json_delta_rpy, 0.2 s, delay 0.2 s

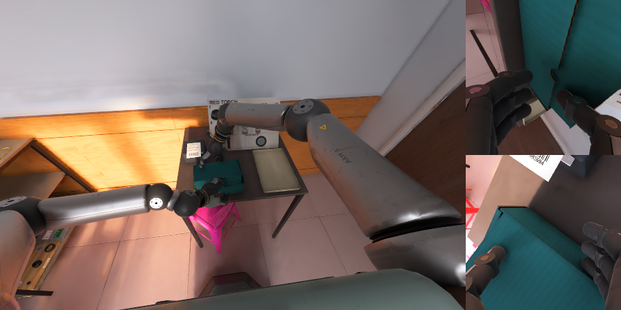R 654 45 895, -5 38 -92, 63 -71 -32, 89, tips 0 -55 145, 23 53 147, 0 53 147, -23 54 147. L 488 -6 892, 55 -47 -69, 80 5 60, 27, tips 0 24 145, 23 -21 147, 0 -21 146, -23 -21 147. Base. Camera 135 -8 1487, 68 -8 -73, -12 -99 0

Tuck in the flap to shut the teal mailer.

{"right": {"position": {"x": -14.4, "y": -29.8, "z": 16.8}, "rotation": {"roll": -1.7, "pitch": -2.2, "yaw": -8.5}, "thumb": {"thumb_x": 0.0, "thumb_y": -4.2, "thumb_z": -0.3}}, "left": {"position": {"x": -5.2, "y": 39.8, "z": 7.8}, "rotation": {"roll": 1.4, "pitch": -1.1, "yaw": 1.3}, "grip": 0.23, "thumb": {"thumb_x": 0.0, "thumb_y": -3.4, "thumb_z": -0.6}}}
